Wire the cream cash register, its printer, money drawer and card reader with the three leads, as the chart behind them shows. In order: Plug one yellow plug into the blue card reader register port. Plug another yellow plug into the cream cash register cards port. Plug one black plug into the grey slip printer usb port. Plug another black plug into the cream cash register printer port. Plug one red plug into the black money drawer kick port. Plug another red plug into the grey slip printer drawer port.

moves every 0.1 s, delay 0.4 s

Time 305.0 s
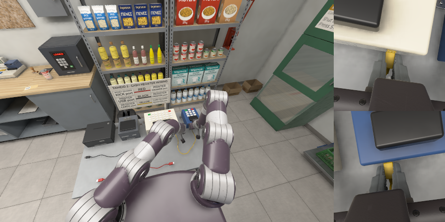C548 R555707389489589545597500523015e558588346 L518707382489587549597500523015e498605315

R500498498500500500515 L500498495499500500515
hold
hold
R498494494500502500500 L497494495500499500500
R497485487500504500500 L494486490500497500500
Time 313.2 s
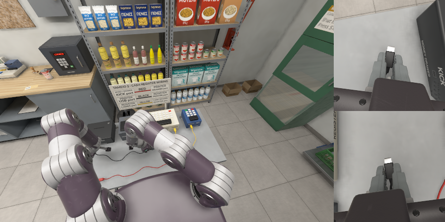C548 R481701344542588521544500410015e480588315 L376700331453588509519500598015e412582313

R508496503500482500500e504492500 L536494503500515499500
R508496503501482500500e505493501 L535495504500515499500
R508497503501483500500e505494502 L535496504500516500500
R508498504500482500500e506495504 L535496504500516500500
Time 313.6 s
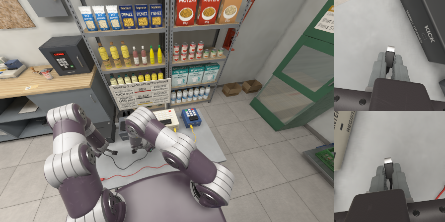C548 R484698346534588533569500428015e482581314 L393697333457588521545500589015e421577315

R508498504500482500500 L536497505500516500500
R508498505500482500500 L536498506500516500500
R508499505500482500500 L535499505500516500500
R508500505500482500500 L535499506500516499500
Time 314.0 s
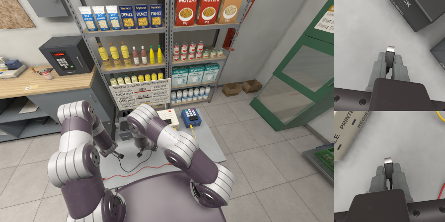C548 R487697348524588541586500450015e484578315 L408695335464588530564500577015e430575316

R507500506501482500500 L535500507501516499500
R506501507501482500500 L534502508501516500500
R506503508500482500500 L533505509500516500500
R505507511500482500500 L531510513500516499500
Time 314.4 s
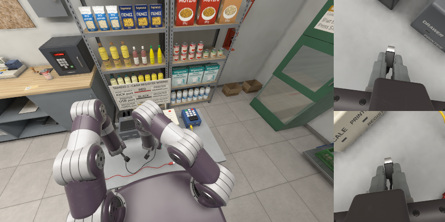C548 R490697350513588545596500472015e487577317 L421695337471588537579501561015e437574318

R504512515500483500500 L528516518500516499500
R501516521500485500500 L521521524500514500500
R499516525500488500500 L513522529501511500500
R497511524501493500500 L506515527501506499500
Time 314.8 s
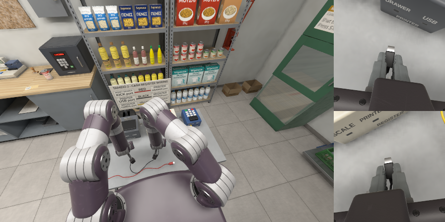C548 R492699354499588547600500503015e494579324 L437698342482588544593500538015e448577320

R497505520501497501500 L501507521500503499500
R498501510 L499502511
hold
hold
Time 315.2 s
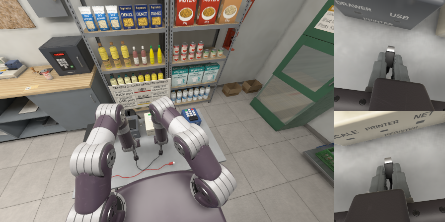C548 R492706363491588546598500520015e499585331 L443706352489588546597500523015e450585323

hold
hold
hold
R500499499
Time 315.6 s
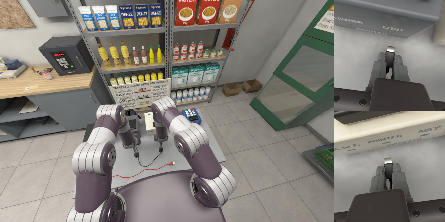C548 R491707367489588546598500522015e501587334 L443707357491588546598499521015e449587325

L500500499
R500499499
L500499499
hold
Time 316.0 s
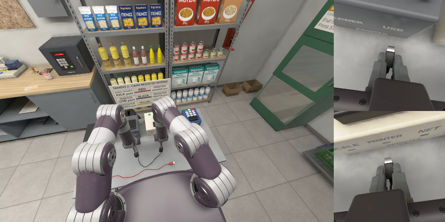C548 R491707367489588546598500521015e501587333 L443707357491588546598499521015e449587324

R501499502500499500500 L499499501
R501498506 L498498504501500501500
R500498509500499499500 L497498507
R500499509 L497498508
R499499508 L497498507
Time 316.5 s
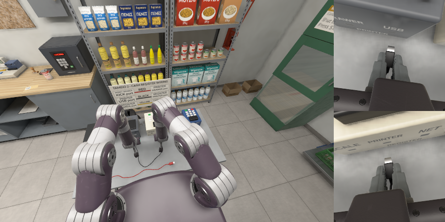C548 R491707368489588546598500522015e501587334 L442708357491588546598499521015e449587325

R499498508 L498499507
R499498508 L499499507
R499499507 L499499507
R498499507 L499499507
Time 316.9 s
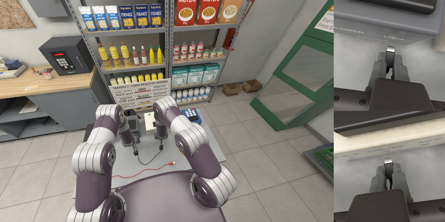C548 R491707372490588546597499523015e502587335 L441707360490588546598500521015e448587325

R498499508 L498499509
R497499511 L498499512
R496499514 L497499515
R496499514502500501500 L497498515
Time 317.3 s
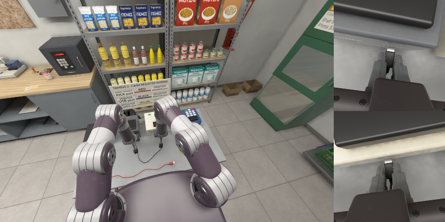C548 R490706375490589545597499523015e503587336 L440707363490588546598500521015e448587326

hold
R498499508 L499498508
R499499504 L499498505503500501500
R499499501 L500498501
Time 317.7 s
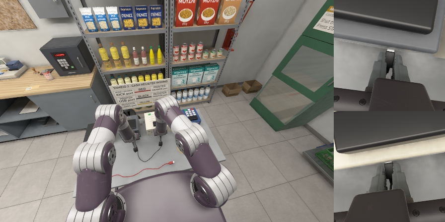C548 R489706378490589544597500523015e503588339 L439707367490589544598500521015e447588328

R500499497 L501498497
R501499495 L501498496
L501498496
L501498496
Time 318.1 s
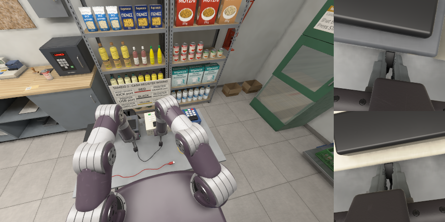C548 R490706376489589545597500523015e504588337 L440707365490589545598500521015e447588326

hold
hold
R501498498500500500500 L501498498
hold
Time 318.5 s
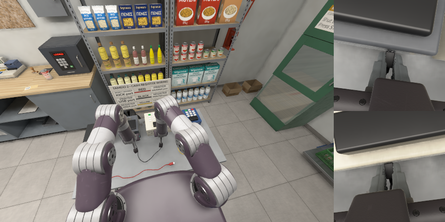C548 R490707375489588546597500523015e504588335 L440707363489588546598501521015e448588324

hold
hold
R501498497500500500515 L501498497500500500515
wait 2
R500500499
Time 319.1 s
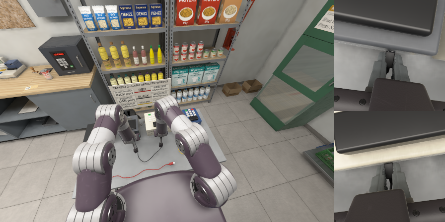C548 R490707375489588546597500523015e504588335 L440707364489588546598501521015e448588325

R500497497500501500500 L500497498500499500500
R502488490500503500500 L500488490500497500500
R504481482500506500500 L499479481500494500500
R507477476500511500500 L496476472500489500500
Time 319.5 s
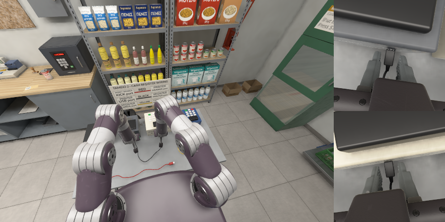C548 R490706375489588546597500523030e503587336 L440707364489588546598501521030e448587325

R508478473500514500500 L492478468500485500500
R508484474500516500500 L487483468500483500500
R508490476500518500500 L484489469499481500500
R508494478500518499500 L483493471499481500500
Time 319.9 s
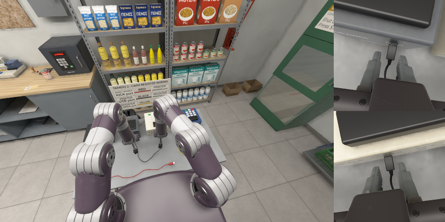C548 R491701370492588547599500516030e502580331 L440701358486588546596500528030e449580321

R508497479499518499500 L483495471500482500500
R508498478499518500500 L483497471500482501500
R508499477500517500500 L482497471500481501500
R508499477500517499500 L482498470500481500500
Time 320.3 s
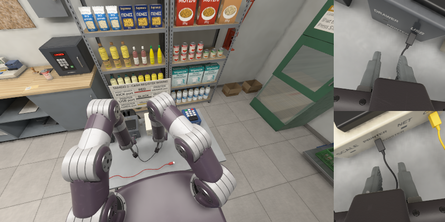C548 R494694360504588548600500491030e497574324 L434694345475588540585500552030e449573319

R508499478500518499500 L482499471499481500500
R508500477500518500500 L482499472499482500500
R509500477500517500500 L482500471500482501500
R509500477500517500500 L482500471500481501500
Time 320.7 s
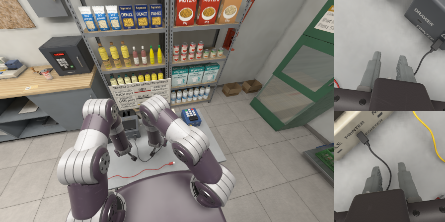C548 R498694351515588545595500468030e493574320 L427693334466588533570500571030e448573317

R509500476500517500500 L483500470500481500500
R509500475500518500500 L483500470500482500500
R509501475500518500500 L482501472500482501500
R509502476500517500500 L482503472499482501500
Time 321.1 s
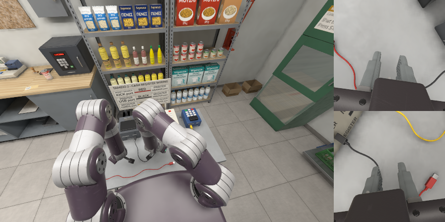C548 R501693342528588540583499444030e488574315 L419693322459588523548500588030e443573316

R510504476500517500500 L482505472499481500500
R510508476500517500500 L482509473500481500500
R509513478500517499500 L482514474500482501500
R508520482499517499500 L483521477500484501500
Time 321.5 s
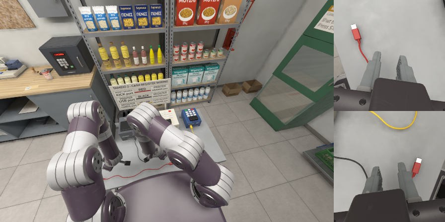C548 R505694330538587530562500421030e484574310 L410693308454588509518500598030e434575315

R506525486499514500500 L486525483500486500500
R505524492500509501500 L491523490500490500500
R503517496500505501500 L496516495500495500500
R502508498 L500507497500498501500
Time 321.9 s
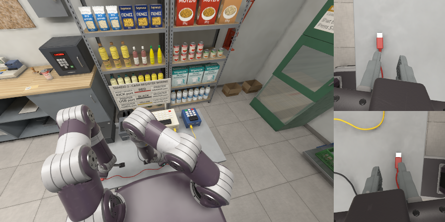C548 R509698320546587520539500408030e480581309 L402699297453588495490500600030e422582313

hold
L501499499500500500500
hold
hold
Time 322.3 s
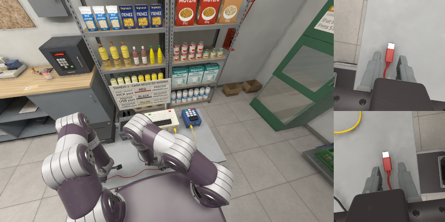C548 R510708317548587513527500404030e479589311 L398708292454588489477500597030e418590313

hold
L502499500
R502499500
L502498500
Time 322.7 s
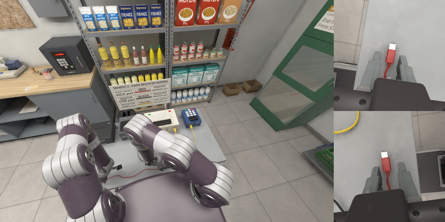C548 R510708317548587513527500404030e479588311 L398708292454588489477500597030e418590314

hold
hold
R505506502 L498506500
R509512505501500499500 L496513500500501501500
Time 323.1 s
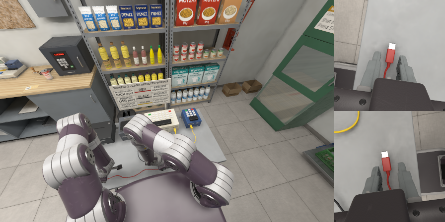C548 R510708317548587513527500404030e479588311 L398708293454588489477500597030e418590314

R508513505 L496513500
R505511503 L498510500
R503508501 L500508500
R502506500 L501506499
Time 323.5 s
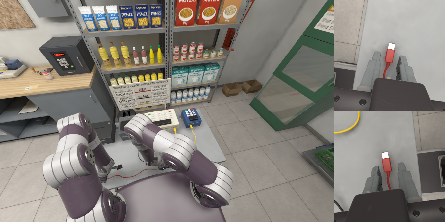C548 R512710318548587513527500404030e479592313 L397710293454588489477500597030e417593314

R501504499 L501503499
R500503499 L501502500
hold
hold
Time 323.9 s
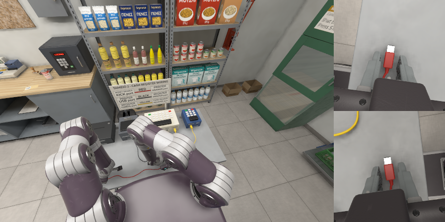C548 R513714319549586514527500404030e480595314 L397715293453588489478500598030e416597314

R500500500 L501500500
R499499499 L501499500
R499498499 L501498499
hold
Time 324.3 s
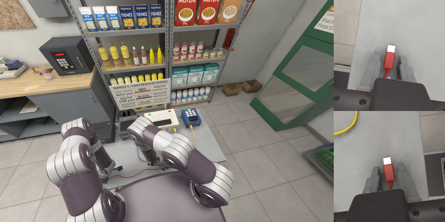C548 R513715320549586514527500404030e479596315 L396716293453588489478500598030e416598315

hold
hold
R501500499500500500470 L501499500500500500470
hold
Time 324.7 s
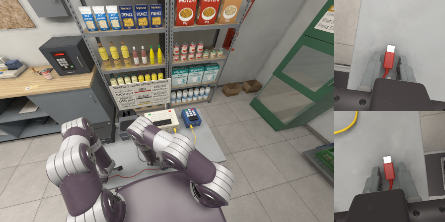C548 R513715319548586514527500404030e479596314 L397715293453588489478500598030e416597314

hold
hold
hold
hold
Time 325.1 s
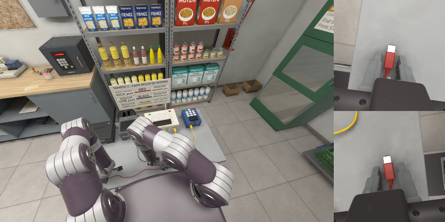C548 R513715319549586514527500404015e479596314 L396715293453588489478500598015e416597314

R497489499500497500500 L501488500500503500500
R492478499500493500500 L501477501500507500500
R483474500500489500500 L500474503500512500500
R475474502500485500500 L498475507500516500500
R470478505500483500500 L497479511500518500500
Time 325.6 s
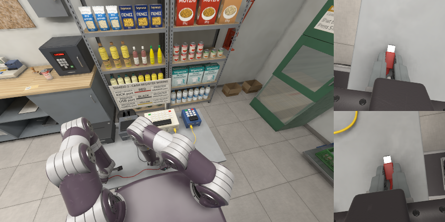C548 R513714319549586514528500404015e479594313 L397715293453588490479500598015e416595314

R468483507500483500500 L497484514500518501500
R467487508500482500500 L497488515500518501500
R466489508500482500500 L498490516500519500500
R466491508500482500500 L498492515501518500500
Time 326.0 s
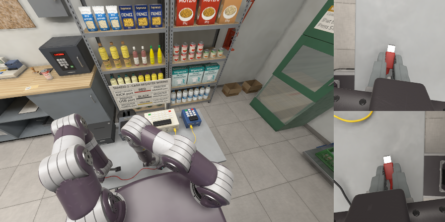C548 R503703320544587523546500411015e477583305 L396704296453588499499500600015e415585310

R465492508500482501500 L497494515501518500500
R465494509501483501500 L497496516500519500500
R465495509501483501500 L497496516500518500500
R465495509500482500500 L497497517500518500500
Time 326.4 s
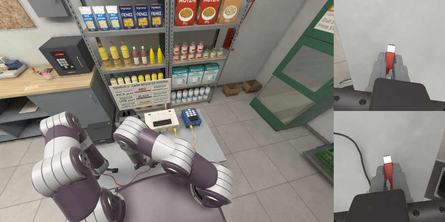C548 R488698324537587534568499427015e476579299 L394699303454588513527500596015e414580307

R464495510500482500500 L497498517500518500500
R465496510500482501500 L497498517500518500500
R465497510500482501500 L497498517501519500500
R465498509500482501500 L497499517501519499500
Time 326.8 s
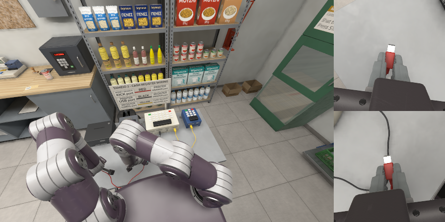C548 R472696328526587542585500448015e474579297 L393698310459588525553500585015e410578304

R465499510500482501500 L497500517500518499500
R465500511501482501500 L497501517500518500500
R466503512501482501500 L497503519500518500500
R466509514500482501500 L496507521500518500500
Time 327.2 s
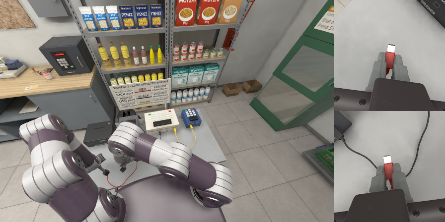C548 R456695333514587547596499473015e473581296 L391698318468588536575500566015e406578301

R467516516500483501500 L496511522500518500500
R472521521500486501500 L495515525501515500500
R478523524500488501500 L495516528501511500500
R486516524500492501500 L496512526500507500500
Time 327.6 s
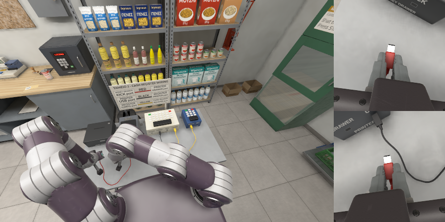C548 R440696339501587550600499500015e472587298 L389700327480588542590500543015e403580301

R493508520 L498505520500503500500
R498502511 L500500510
R500499502501500501500 L501499502
hold
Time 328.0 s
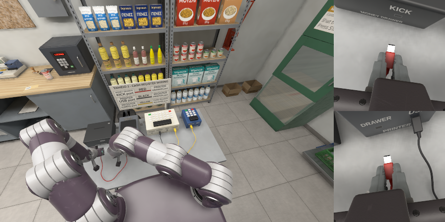C548 R429705347492587548598499519015e471597303 L386706337489588546597500525015e401586303

hold
R502500505499500500500 L500498504501501500500
R503501510 L499498508
R502500511499500501500 L498499509501500501500
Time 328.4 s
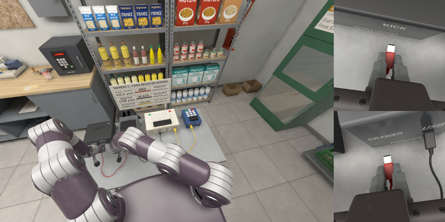C548 R426707352490587548598500522015e471602305 L385708342490588546598500522015e402588305

R501499510 L498499508
R501499508 L499498507
R500499507 L500498507
R499499507 L500498507
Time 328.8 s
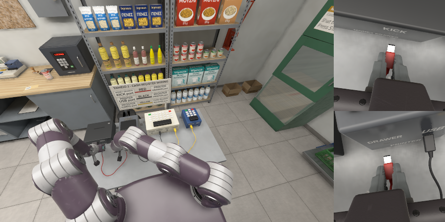C548 R427707355490587548598499522015e472603307 L385707345491588547598499521015e402589306

R499499507 L500498507
R499498508 L499498508
R499499511 L498499511
R498499513 L498499513
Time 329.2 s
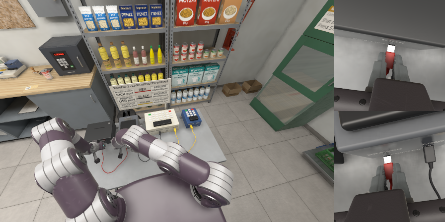C548 R427707359489588547598500522015e473604309 L384707348490587547598500521015e402589307

R498499514 L497499515
R498499513 L497499515
L498498510
R499499506 L499499507
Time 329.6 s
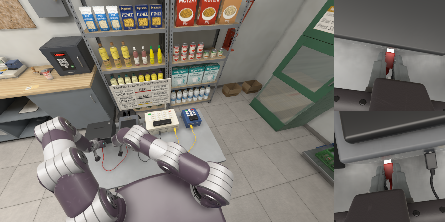C548 R426707363489588546598500522015e474607313 L383707352490588546598500522015e403590311

R500499503 L500499503
R501499499 L501499500
R502499496 L502499497
R502499496 L502498497
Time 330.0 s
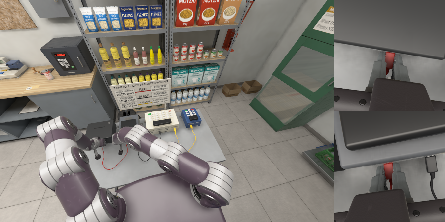C548 R425707365490588546598500522015e474607314 L383707354490588546598500522015e403591312

L502498497
hold
hold
R502499496500500500531 L502498497500500500531
